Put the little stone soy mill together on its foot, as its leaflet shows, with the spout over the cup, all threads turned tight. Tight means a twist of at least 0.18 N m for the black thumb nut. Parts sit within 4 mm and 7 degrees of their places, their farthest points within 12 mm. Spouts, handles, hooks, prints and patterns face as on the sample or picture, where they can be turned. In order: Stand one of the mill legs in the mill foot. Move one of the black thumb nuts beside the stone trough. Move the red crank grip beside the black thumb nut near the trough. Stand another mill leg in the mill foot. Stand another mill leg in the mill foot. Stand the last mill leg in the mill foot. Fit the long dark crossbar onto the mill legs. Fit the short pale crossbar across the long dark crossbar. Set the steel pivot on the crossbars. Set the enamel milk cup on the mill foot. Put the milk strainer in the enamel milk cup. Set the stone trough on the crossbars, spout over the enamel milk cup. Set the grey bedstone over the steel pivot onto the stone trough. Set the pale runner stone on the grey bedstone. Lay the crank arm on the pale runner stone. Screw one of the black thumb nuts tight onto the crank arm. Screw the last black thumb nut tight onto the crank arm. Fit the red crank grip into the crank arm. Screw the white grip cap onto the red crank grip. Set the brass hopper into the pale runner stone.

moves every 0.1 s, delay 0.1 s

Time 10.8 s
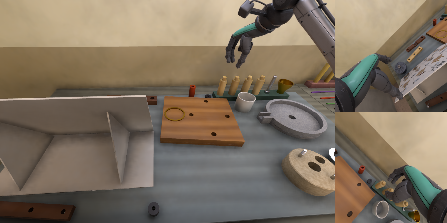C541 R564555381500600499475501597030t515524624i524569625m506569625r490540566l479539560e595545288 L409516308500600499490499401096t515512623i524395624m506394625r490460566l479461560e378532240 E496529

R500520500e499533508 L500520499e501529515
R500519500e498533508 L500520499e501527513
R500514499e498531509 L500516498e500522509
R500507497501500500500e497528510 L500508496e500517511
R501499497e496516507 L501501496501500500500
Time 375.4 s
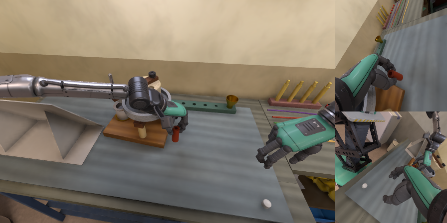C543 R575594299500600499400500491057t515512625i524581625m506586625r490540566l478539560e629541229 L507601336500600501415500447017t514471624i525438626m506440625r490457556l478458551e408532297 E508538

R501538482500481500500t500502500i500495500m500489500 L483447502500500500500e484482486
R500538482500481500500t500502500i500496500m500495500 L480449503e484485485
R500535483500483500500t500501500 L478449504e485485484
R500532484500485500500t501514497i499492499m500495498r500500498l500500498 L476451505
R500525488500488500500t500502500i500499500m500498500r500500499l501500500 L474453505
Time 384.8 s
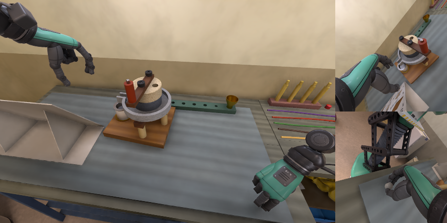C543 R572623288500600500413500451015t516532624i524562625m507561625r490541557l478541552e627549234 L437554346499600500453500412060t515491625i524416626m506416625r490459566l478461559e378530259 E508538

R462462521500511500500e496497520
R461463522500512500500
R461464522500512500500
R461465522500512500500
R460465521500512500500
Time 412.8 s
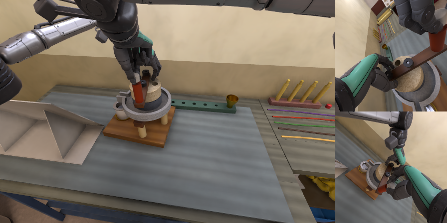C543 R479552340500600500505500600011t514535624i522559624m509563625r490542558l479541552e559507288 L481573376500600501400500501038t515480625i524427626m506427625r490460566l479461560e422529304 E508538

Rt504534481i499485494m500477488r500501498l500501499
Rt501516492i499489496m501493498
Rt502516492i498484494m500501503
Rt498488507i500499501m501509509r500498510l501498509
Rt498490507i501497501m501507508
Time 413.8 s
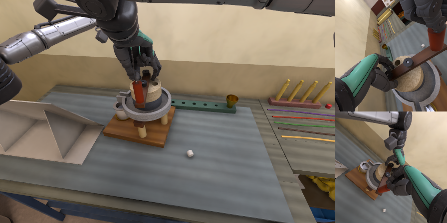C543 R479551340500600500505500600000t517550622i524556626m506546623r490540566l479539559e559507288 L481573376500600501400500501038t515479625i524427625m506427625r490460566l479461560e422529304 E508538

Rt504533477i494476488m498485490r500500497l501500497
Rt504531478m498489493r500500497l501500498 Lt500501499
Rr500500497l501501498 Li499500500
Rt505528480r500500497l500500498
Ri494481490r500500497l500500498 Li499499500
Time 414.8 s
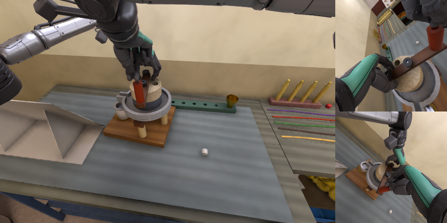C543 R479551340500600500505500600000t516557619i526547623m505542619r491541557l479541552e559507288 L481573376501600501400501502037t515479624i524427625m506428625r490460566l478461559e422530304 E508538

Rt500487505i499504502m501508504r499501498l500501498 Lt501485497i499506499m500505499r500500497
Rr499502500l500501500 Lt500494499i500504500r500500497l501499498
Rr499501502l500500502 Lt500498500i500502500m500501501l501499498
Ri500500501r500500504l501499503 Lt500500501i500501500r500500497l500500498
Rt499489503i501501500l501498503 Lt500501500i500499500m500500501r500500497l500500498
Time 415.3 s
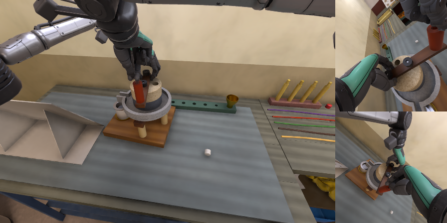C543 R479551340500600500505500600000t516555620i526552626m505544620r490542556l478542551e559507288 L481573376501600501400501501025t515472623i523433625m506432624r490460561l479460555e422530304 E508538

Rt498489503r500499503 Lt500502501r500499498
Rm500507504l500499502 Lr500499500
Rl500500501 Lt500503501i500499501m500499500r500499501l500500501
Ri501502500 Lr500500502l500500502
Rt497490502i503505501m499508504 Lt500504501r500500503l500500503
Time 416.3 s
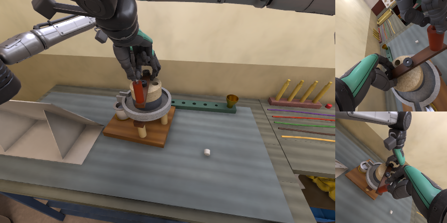C543 R479550340500600500505500600004t514538622i528557628m504556624r490541562l478540557e559506288 L481573376501600501400501501029t515474624i523432625m506430625r490459563l479461557e422530304 E508538

R504487497t500480500i500519501m501519500r500500502 L500497500i500496500r500500501
R510488492t501482501i498518500m501517500r500500502 Lt500504500i500496500m500496500r500500502l500500502
R517491487t501486501i499515499m501514500l500499501 Li500498500
R521496486i498512498m501508500 Lr500500502
R521500487t501497500i498510498r500499501e522496495 L500499500
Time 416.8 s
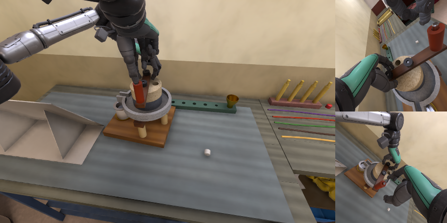C543 R484545336500600500505500600057t514510624i527579629m505583625r490541565l478539559e564504287 L481572376501600501400501501037t515479624i524427625m506427625r490460565l479461559e422529304 E508538

R514501491i498507497
Ri499502498l501500500
Ri499499498
Ri499498499
Rt501501501m501500500
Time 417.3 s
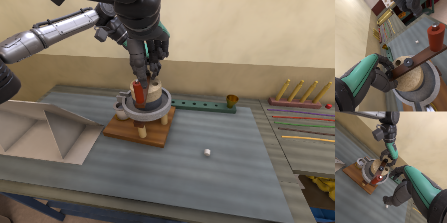C543 R489545333500600500505500600062t514508624i525585626m506585625r490540566l479539559e570503285 L481572376501600501400501501038t515479624i524427625m506426625r490460566l479461559e422529304 E508538

R501500500t501499501i499502500m501497500
Rt501494501i497508500m499481492
Rt500486500i494516499m499465474
Rt500482499i494518498m500464457
Rt500485498i494513498m501478463
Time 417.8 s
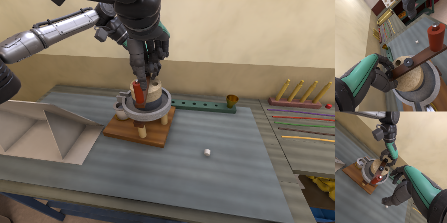C543 R489545333500600500505500600063t515499625i520597626m506557609r490540566l479539559e570503285 L481572376501600501400501501038t515479624i524427625m506426625r490460566l479461559e422529304 E508538

Ri498506498m500495478
Ri498501499m501498492
Ri499500500m500500494
hold
hold
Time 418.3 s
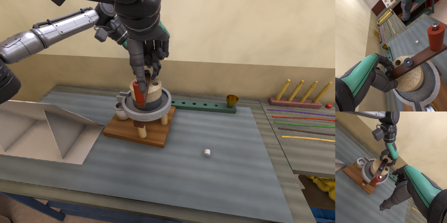C543 R489545333500600500505500600071t515488623i516603625m506544576r490540566l479539559e570503285 L481572376501600501400501501038t515479624i524427625m506426625r490460566l479461559e422529304 E508538

hold
R503502499500498498500t500506502i500498501
R506504498500495496500t500512501i500493501
R511508497500491494500t500516501i500489501
R515510496500487492500i500488501
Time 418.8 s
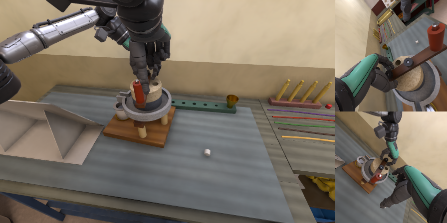C543 R490546333503600500502500600066t515493624i515602625m506544574r490540566l479539559e571504285 L481572376501600501400501501038t515479624i524427625m506426625r490460566l479461559e422529304 E508538

R515511496501487492500t500510500i500487500
R513509496501489493500t500512500i500487500
R511508496501491494500t500513500i500489500
R510508497501491494500t500511500i500488500
R510510497501491494500t500501500i500497500
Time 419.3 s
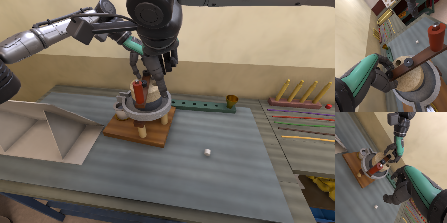C543 R498552331517599504480499598033t515515625i516581625m506544574r490540566l479539559e578505284 L481572376501600501400501501038t515479624i524427625m506426625r490460566l479461559e422529304 E508538

R511511496501491494500t500506499i500492499m500500498r500500498l500500499
R511512496502490494500t500501500i500497500m500499500r500500501l500500501
R511513496502490495500t500503500r500500501e511502496
R511515496502491495500t500503500i500496500m500500501r500500501l501500500e511502496
R511517496502491495500t501511498i501489498m500500498r500500497l500500498
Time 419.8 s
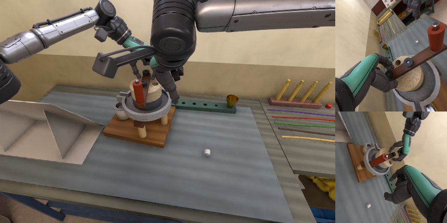C543 R504558329526596511463499593025t515519624i516574625m506543574r490540566l479539560e584507282 L481572376501600501400501501038t515479624i524427625m506426625r490460566l479461559e422529304 E508538

R511519496502491495500t500502500i500498500m500501500r500500499l500500499
R511521496502491494500t499498500i499503500m500500501r500500501
R510521496503490495500r500500502l500500501
R511522496503490495500
R511523496503491495500t500499500
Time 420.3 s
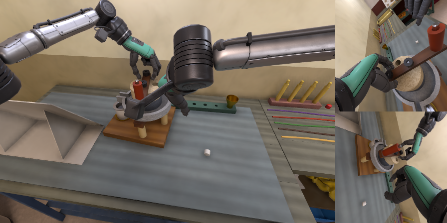C543 R510569328532593520448500585022t515521624i515572625m506543574r490540566l478539559e590511281 L481572376501600501400501501038t515479624i524427625m506426625r490460566l479461559e422529304 E508538

R511523496503491495500e510505496
R511523496503491495500
R512523496504491496500
R511523496504491496500
R512523496504491496500
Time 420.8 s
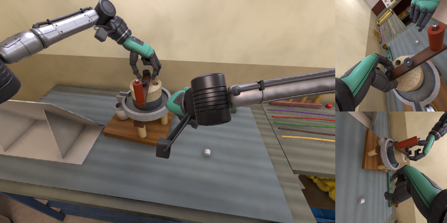C543 R517581326536588531434500575023t515521624i515573625m506543574r490540566l478539559e596515279 L481572376501600501400501501038t515479624i524427625m506426625r490460566l479461559e422529304 E508538

R511523496504490496500
R511523495504490496500
R512523495504491496500e510508494
R512523496504491496500e510510494
R511523496505491497500e512513493
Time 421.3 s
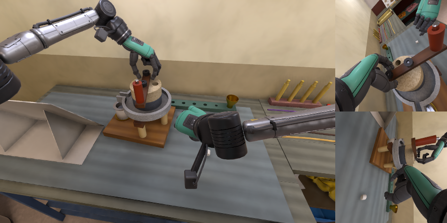C543 R523593325536582544422500563023t515521624i515573625m506543574r490540566l478539559e602521276 L481572376501600501400501501038t515479624i524427625m506426625r490460566l479461559e422529304 E508538

R512524496505491497500e513516492
R512523496505490497500e512513491
R512524495505490497500
R511522496505491497500
R511523496505491497500e514520488
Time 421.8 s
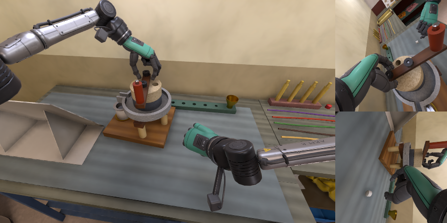C543 R529606323532575557413500549023t515521624i515573625m506543574r490540566l478539559e608528272 L481572376501600501400501501038t515479624i524427625m506426625r490460566l479461559e422529304 E508538

R512522497505491498500e516525483
R512523496505491498500e518528479
R514525496506490498500e518530474
R514527496507489498500e517530472
R512522496506491498500e512522477
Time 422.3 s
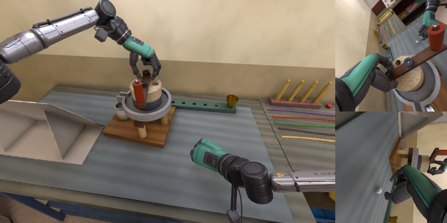C543 R534617322525569568406501535023t515521624i515573625m506543574r490540566l478539559e616541263 L481572376501600501400501501038t515479624i524427625m506426625r490460566l479461559e422529304 E508538

R508515497504494499500e507511486
hold
R501502500
hold
hold
hold
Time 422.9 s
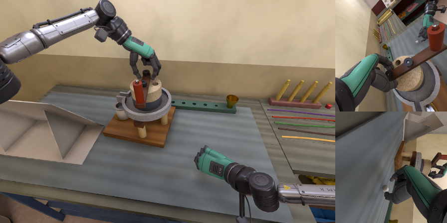C543 R538624321520564574403500526023t515521624i515573625m506543574r490540566l478539559e620547256 L481572376501600501400501501038t515479624i524427625m506426625r490460566l479461559e422529304 E508538

R501501503500497500500
R503503508500495500500
R505507512500495500500
R504511515t500502500i500499500
R502511513t500504500i500496500
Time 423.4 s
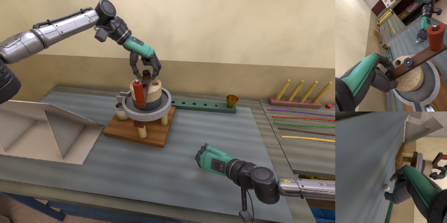C543 R539626325516564575402500520023t515521624i515573625m506543574r490540566l478539559e620546256 L481572376501600501400501501038t515479624i524427625m506426625r490460566l479461559e422529304 E508538

R501507509t500504500
R501503504t500504500i500496500
Rt500503500i500496500
Rt500503500
Rt500503500i500496500
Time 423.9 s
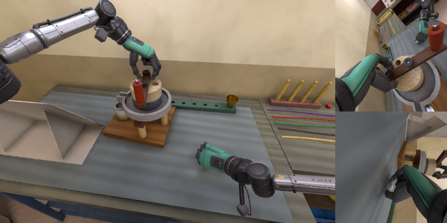C543 R540629328515564575402500520015t515526624i515568625m506543574r490540566l478539559e618548258 L481572376501600501400501501038t515479624i524427625m506426625r490460566l479461559e422529304 E508538

Rt500503500i500496500
Rt500503500i500496500
Rt500503500i500496500
Rt500504500i500496500
Rt500501500i500498500
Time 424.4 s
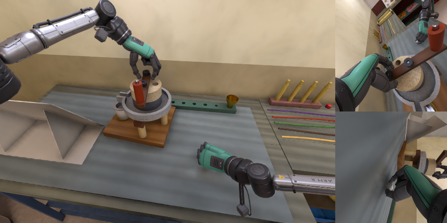C543 R540629328516564575402500520010t515529624i515564626m506543574r490540566l478539559e618548258 L481572376501600501400501501038t515479624i524427625m506426625r490460566l479461559e422529304 E508538

Rt501506498i501493498m500500498r500500498l501500499
Rt501511497i502489496m500500497r500500497l501500497
Rt501512497i502488496m500500497
R500499500t501513496i502488496m500500497r500500497
R500496499m500500497r500500497l501500498
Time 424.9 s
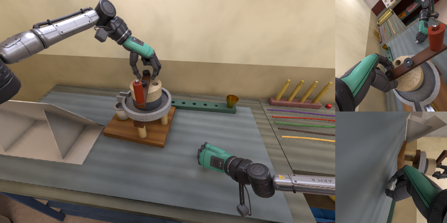C543 R540629328516564575402500520008t515530624i516562625m506543571r490540563l479539557e618548258 L481572376501600501400501501038t515479624i524427625m506426625r490460566l479461559e422529304 E508538

R499491499m500500497l501501498
R499486499500499500500t501512497m500500497r500500497l500501498
R500483499m500500497r500500497l500500498
R500485499
R499490499499500500500m500500497r500501497l500501498
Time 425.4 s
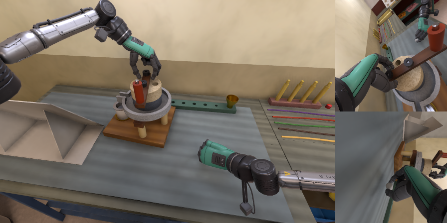C543 R539623328515564575402500519008t515530624i516562625m506544567r490540559l479540554e620545257 L481572376501600501400501501038t515479624i524427625m506426625r490460566l479461559e422529304 E508538

hold
hold
Rm500501498r499501499l500501499
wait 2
Ri501489497r500502499
hold
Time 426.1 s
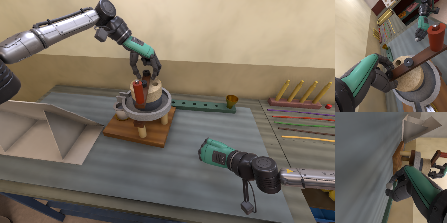C543 R539621328515565575402500519008t515530624i516562625m506545563r490541557l478542551e620543257 L481572376501600501400501501038t515479624i524427625m506426625r490460566l479461559e422529304 E508538

hold
R496492501497502500500
R491483503493505501500
R485473505489508503500e488469521
R482468505486510504500e483461524
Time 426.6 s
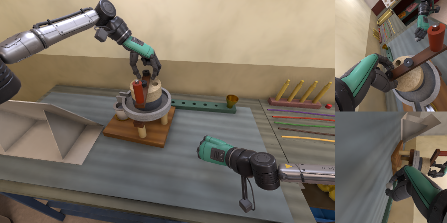C543 R538619328516567572402501521008t515531624i516563625m506545563r490543556l478542551e619540259 L481572376501600501400501501038t515479624i524427625m506426625r490460566l479461559e422529304 E508538

R481466506485510504500
R482467506485511505500
R482466506485511506500
R482466505485511506500
R482465506486511507500
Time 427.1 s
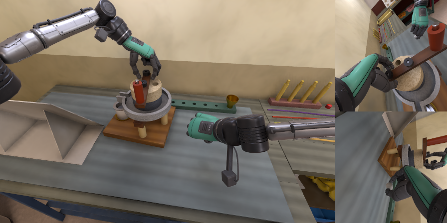C543 R529603330521584550408500538008t515531624i516563625m506545563r490543556l478542551e610520269 L481572376501600501400501501038t515479624i524427625m506426625r490460566l479461559e422529304 E508538

R482466506486511507500
R482466506486511508500e483474503
R482467506487511509500e486480502
R482466506488511510500
R483467505487511510500
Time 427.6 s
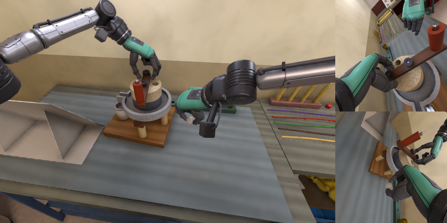C543 R518584333514597522418499557008t515531624i516563625m506545563r490543556l478542551e600506272 L481572376501600501400501501038t515479624i524427625m506426625r490460566l479461559e422529304 E508538

R483467505488511510500
R483467506488511511500
R483468506489511511500e494497503
R483469505490511512500e493496503
R483470505491511512500e495497502
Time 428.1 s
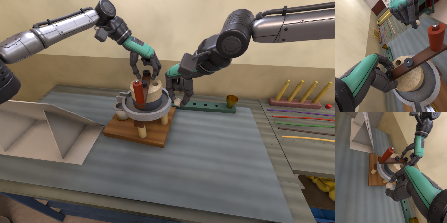C543 R508566335497600499431499573008t515531624i516563625m506545563r490543556l478542551e597504273 L481572376501600501400501501038t515479624i524427625m506426625r490460566l479461559e422529304 E508538

R484473505490511512500e495499503
R484477505491511513500e495501504
R484480505492511514500e496500503
R484484505493510514500
R483487504493510514500
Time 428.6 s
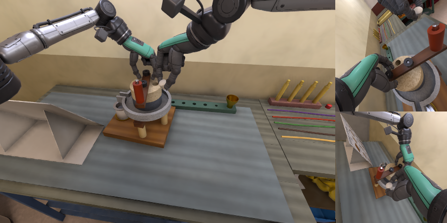C543 R499553337472595485448498585008t515531624i516563625m506545563r490543556l478542551e594503275 L481572376501600501400501501038t515479624i524427625m506426625r490460566l479461559e422529304 E508538

R483490504493511514500
R484492504494511514500
R484495503494511514500
R484498503495511515500
R486500502496509514500e495493499
